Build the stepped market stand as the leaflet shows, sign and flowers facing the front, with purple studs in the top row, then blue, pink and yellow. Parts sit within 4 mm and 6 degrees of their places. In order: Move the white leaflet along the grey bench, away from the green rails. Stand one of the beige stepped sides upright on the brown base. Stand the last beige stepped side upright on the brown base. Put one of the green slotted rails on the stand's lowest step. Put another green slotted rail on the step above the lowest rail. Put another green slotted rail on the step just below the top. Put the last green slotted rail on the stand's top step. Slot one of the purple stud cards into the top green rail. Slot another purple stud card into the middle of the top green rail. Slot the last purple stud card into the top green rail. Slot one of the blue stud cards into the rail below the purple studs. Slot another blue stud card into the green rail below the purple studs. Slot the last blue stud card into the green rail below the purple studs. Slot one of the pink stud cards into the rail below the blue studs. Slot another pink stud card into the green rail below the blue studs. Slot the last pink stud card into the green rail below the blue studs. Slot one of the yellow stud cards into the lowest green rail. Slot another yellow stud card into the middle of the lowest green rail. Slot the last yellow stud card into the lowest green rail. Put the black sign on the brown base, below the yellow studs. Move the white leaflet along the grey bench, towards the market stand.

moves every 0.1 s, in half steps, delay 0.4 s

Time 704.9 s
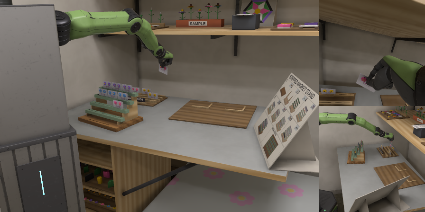C517 R501577704488585551571471565000t521544623i521556625m506534578r490533567e468508603

R380496487511496528500
R383492481508496527500
R384490475507496526500
R384488467506496524500
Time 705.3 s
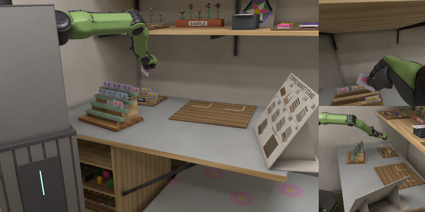C517 R475579705469573561577482561000t521544623i521556625m506534578r490533567e472510599

R387486459504496523500
R392488452503496519500
R397490442502494517500
R403494431498494513500
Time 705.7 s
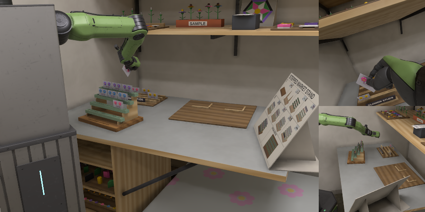C517 R448577701454561565578493562000t521544623i521556625m506534578r490533567e475515595

R412498420497494508500
R426506408493496501500
R440514398490496492500
R466526393487496479500
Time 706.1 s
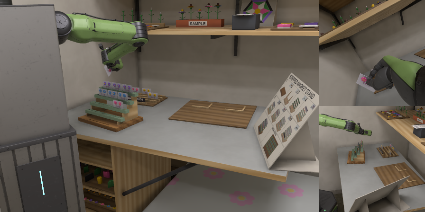C517 R424574690444552565577503564000t521544623i521556625m506534578r490533567e476522592

R490538393485496468500
R514546402481496458500
R532546412478494452500
R545546427479494449500
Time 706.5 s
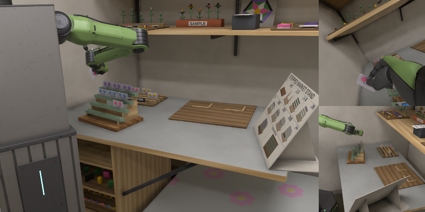C517 R407575670442554561575507566000t521544623i521556625m506534578r490533567e477529589

R551544440479494449500
R558542451479492449500
R560536459480492451500
R551532470482494459500
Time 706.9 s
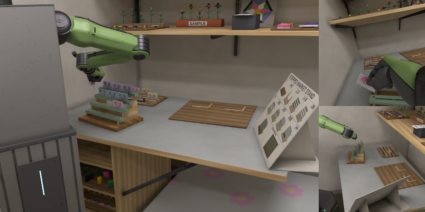C517 R410584648460576551573494568000t521544623i521556625m506534578r490533567e478534583

R539528481485494471500
R527524492488496481500
R518520500493498490500
R508512500
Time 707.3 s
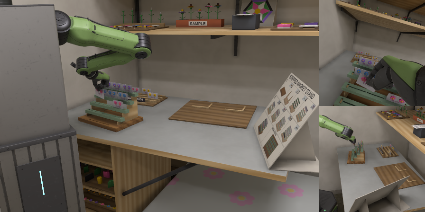C517 R423593637489592537564478573000t521544623i521556625m506534578r490533567e480532582

R501504499499500499500
R499500499
hold
hold
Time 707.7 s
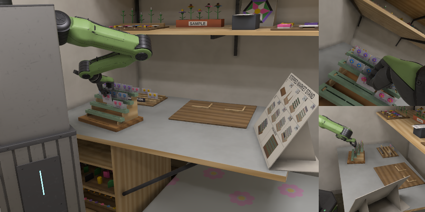C517 R430599634503596528558475577000t521544623i521556625m506534578r490533567e480534579

R499504501500498500500
R499508501497498500500
R500510500497498500500
R499508499
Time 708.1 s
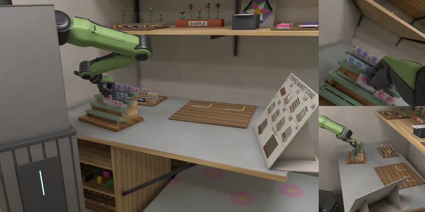C517 R430599634504596528558476578000t521544623i521556625m506534578r490533567e480534579

R499504499
R497504500499500501500
R496504501
R497502503
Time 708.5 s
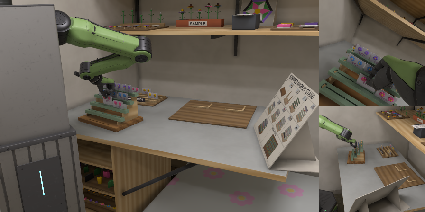C517 R430601634503596526557477579000t521544623i521556625m506534578r490533567e480536578

R503502503503500506500
R506504500505500509500
R510504499505500509500
R510504502504500507500
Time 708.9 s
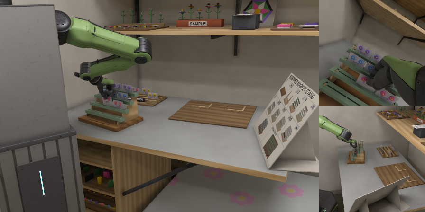C517 R430602634503597525557478579000t521544623i521556625m506534578r490533567e480538576

R504504502
hold
hold
hold
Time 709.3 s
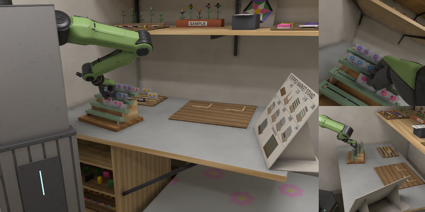C517 R431602635497596528558479578000t521544623i521556625m506534578r490533567e480527583

hold
hold
R500500500
hold
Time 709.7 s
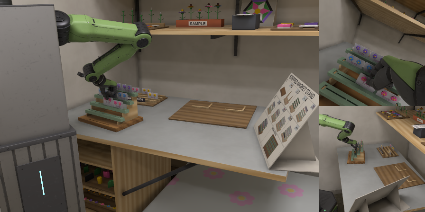C517 R432603635496596529559479578000t521544623i521556625m506534578r490533567e479522588

hold
hold
R500504500e500504500
R500510500e500510500
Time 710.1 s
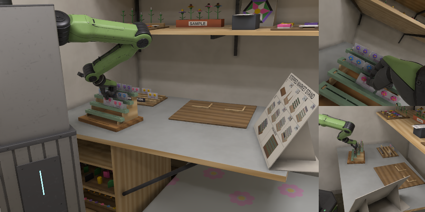C517 R431603635496596529559479578000t521544623i521556625m506534578r490533567e479522587

R500514500e500516500
R500510500e500512500
Rt499502499i500501500e500506500
Rt498503498
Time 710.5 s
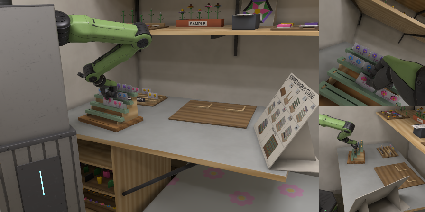C517 R432604635496596529559479578000t521544623i521556625m506534578r490533567e479522588

Rt498504498
R501502501t497504498i500497500
Rt498503499i501494499
Rt499501500
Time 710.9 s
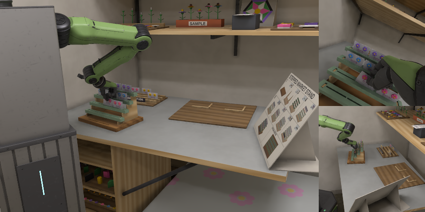C517 R431605635496596529559479578000t522546622i521558626m506534578r490533567e479524588

hold
Rt502492503i499498499
Rt503482504i498497498
Rt504476505
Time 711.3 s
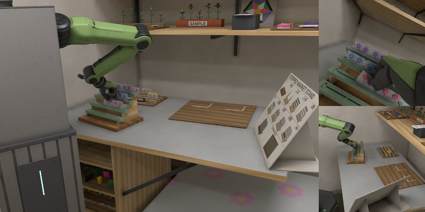C517 R432605635496596529559479578000t520547621i522559626m506534578r490533567e479524588

Rt503477503i498498499
Rt499497501i500501501
Rt496509499
Rt496514499
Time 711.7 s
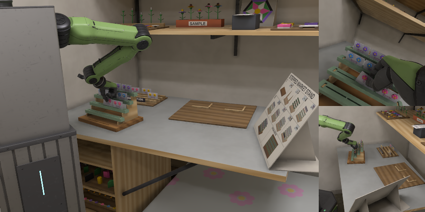C517 R432605635496596529559479578000t523537624i521556625m506534578r490533567e479524588

Rt498510498
Rt499505499
hold
hold
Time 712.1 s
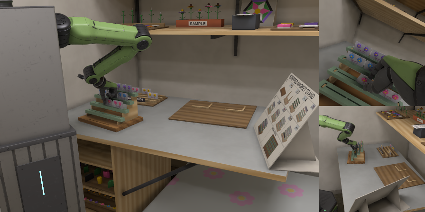C517 R432605635496596529559479578000t522530626i520557625m506534578r490533567e479524588

R500498500
R500492500e501494499
R500486500e502492496
R500488500
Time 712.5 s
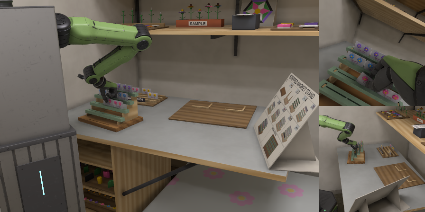C517 R432605635496596529559479578000t520537625i521557626m506534578r490533567e479524588

hold
hold
Rt501510497
hold
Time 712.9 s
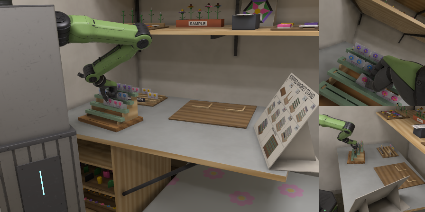C517 R432603635496596529559479578000t520537625i521557626m506534578r490533567e479523587

hold
Rt501507498i501500500
Rt501508497i501499499
Rt500510496i501497499
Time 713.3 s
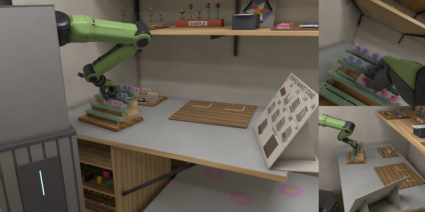C517 R432603635496596529559479578000t521541624i521557626m506534578r490533567e479522588

R500500500t500509496i500495498
Rt500507496i499493498
Rt501505497i498490497
hold
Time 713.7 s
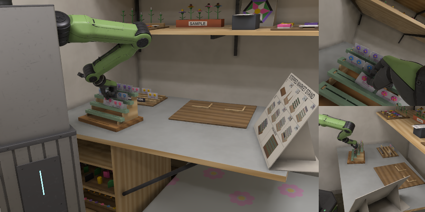C517 R432603635496596529559479578000t521547622i522559626m506534578r490533567e479522588

hold
R500496500e502500496
R500484500e502488496
R499474499e501476499
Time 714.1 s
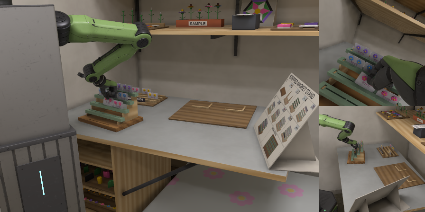C517 R432603635496596529559479578000t521547621i521558626m506534578r490533567e479522588

R499472499e500474500
R500484500e500484500
Re500494500
hold
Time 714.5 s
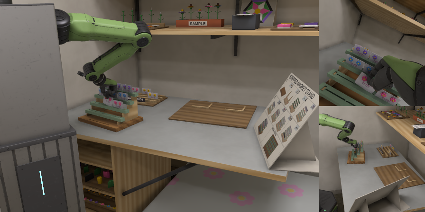C517 R432601635496596529559479578000t521546622i521557626m506534578r490533567e479521587

hold
hold
R486492491500498500500
R471486480499492501500
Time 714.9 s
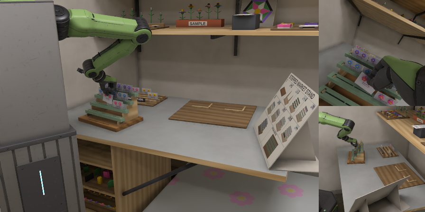C517 R432598635496596529559479578000t521546622i521557626m506534578r490533567e479517587

R455492471493484507500
R438502467488476511500
R422502470491470517500
R415490480496468520500
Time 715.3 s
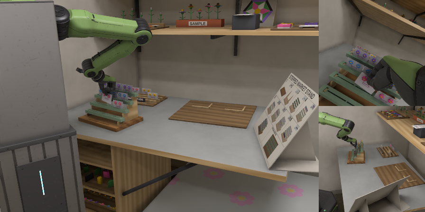C517 R430597634495596528558480579000t521546622i521557626m506534578r490533567e479518587

R420470507506476513500
R436454536515488505500
R461448549517504498500
R485448552513514494500
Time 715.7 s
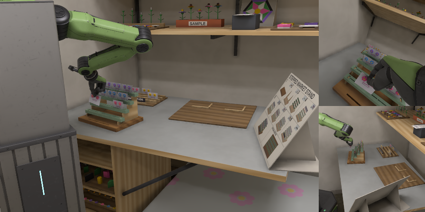C517 R415597627482596519543490590000t521546622i521557626m506534578r490533567e481526580

R499458538509516495500
R506472524504514496500
R505486512
hold
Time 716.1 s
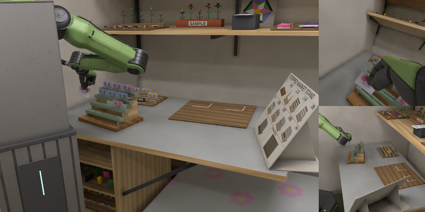C517 R404587634479594527539483590000t521546622i521557626m506534578r490533567e475547571

hold
hold
hold
R500508500e499512501
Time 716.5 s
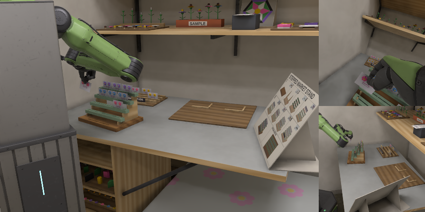C517 R404582639483594531545479587000t521546622i521557626m506534578r490533567e469556573

R500524500e499528501
R500540500e497542500
R500550500e497546497
R500556500e499548496
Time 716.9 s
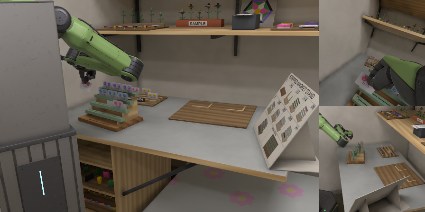C517 R404582639484594531545479587000t521546622i521557626m506534578r490533567e469555573

R499550499e499548496
R499544499e499546499
R499538499e499546501
R499526499e496538504
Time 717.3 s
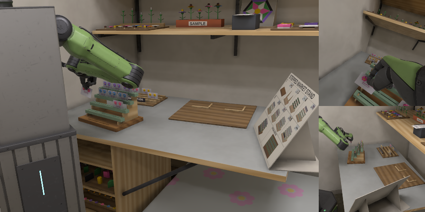C517 R405592639484594531545479587000t521546622i521557626m506534578r490533567e469563573

hold
hold
R500498500500500500500
hold
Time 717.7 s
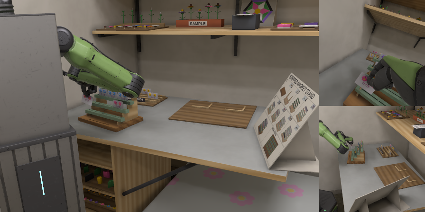C517 R405601639484594531545479587000t521546622i521557626m506534578r490533567e469573573

hold
R483494508498502504500
R463484512498506510500
R443474514496506514500
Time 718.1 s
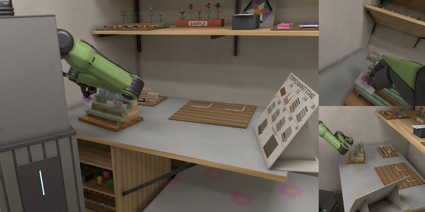C517 R404602639484594531546479586000t521546622i521557626m506534578r490533567e469575573

R438468512494504511500
R487480501489506494500
R549498488489510475500
R589508482492512467500
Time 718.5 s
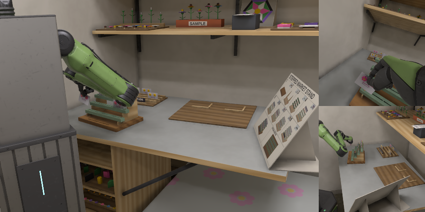C517 R399599640480593531549483585000t521546622i521557626m506534578r490533567e462582573

R603510480498512464500
R607508482501510462500
R600504483503506462500
R577504484506502471500
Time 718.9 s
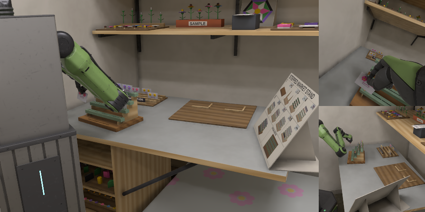C517 R401597640490596525553484584000t521546622i521557626m506534578r490533567e451590577

R552506489504500480500
R527508492502500490500
R512508495
R503506497500500500500
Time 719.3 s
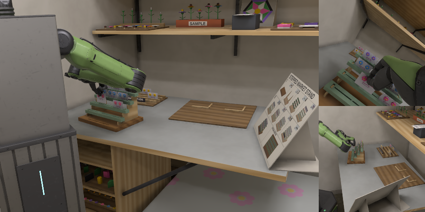C517 R424598636517595526551469580000t521546622i521557626m506534578r490533567e471569578

hold
R499500499
hold
hold
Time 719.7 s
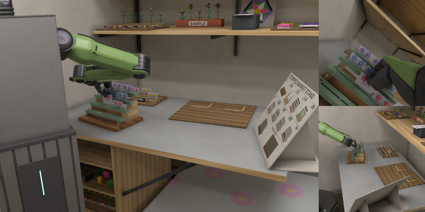C517 R430600634523593528549464580000t521546622i521557626m506534578r490533567e478554581

hold
R500502500
R500506500
R500506500501498501500
R499506501
R497506500499500501500
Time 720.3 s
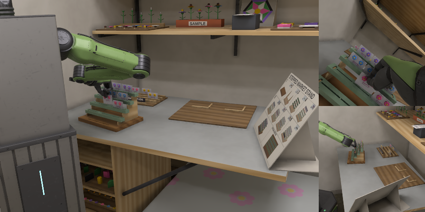C517 R430600634523593527549465580000t521546622i521557626m506534578r490533567e478554580

hold
R499502501
R498502504499500501500
R499504501504500504500
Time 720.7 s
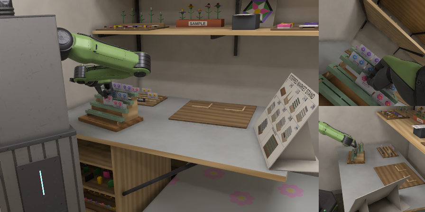C517 R430601634521594528548465580000t521546622i521557626m506534578r490533567e478552581

R503506497507500507500
R509506498508500506500
R508504500507500505500
R506504500
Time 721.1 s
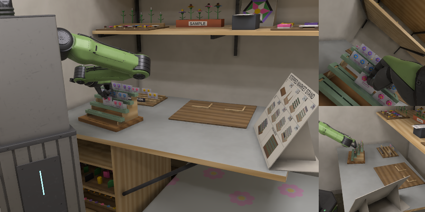C517 R430602635521594527549466580000t521546622i521557626m506534578r490533567e478555580

hold
hold
Rt499498502i501498499
Rt498496503i501497499
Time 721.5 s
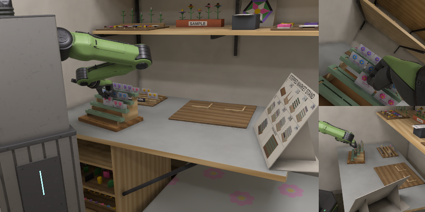C517 R431602635516593532550464579000t522547621i521558626m506534578r490533567e479543585

R501500501t498497502i501496498
R501494501t498497502i500494498e500498497
R500484500t498499501i499493498e500488497
R500482500t501501499i499493498e500482500
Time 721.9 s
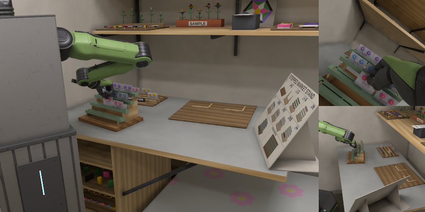C517 R431603635516593532550464579000t522548621i521558626m506534578r490533567e479543585

R500488500e500488500
Re500496500
R500500500
hold
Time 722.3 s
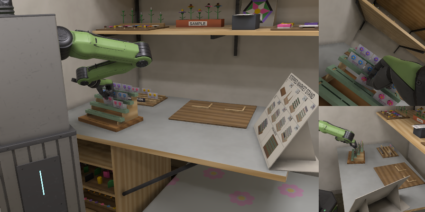C517 R431601635516593532550464579000t520542624i522556625m506534578r490533567e479542585

hold
hold
R500490500e500494500
R500478500e500482500
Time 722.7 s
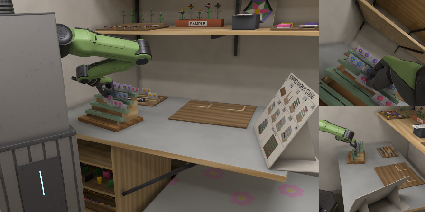C517 R431600635516593532550464579000t521542624i521554625m506534578r490533567e479540585

R500474500e500474500
R500482500e500480500
Re500492500
hold
hold
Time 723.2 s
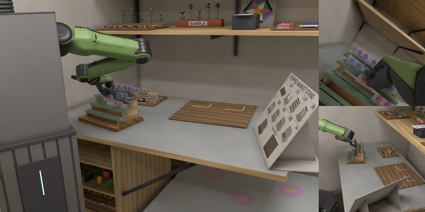C517 R431597635516593532550464579000t521542624i521554625m506534578r490533567e479538585

R499500499
hold
R505500503497506497500
R514504509491518490500
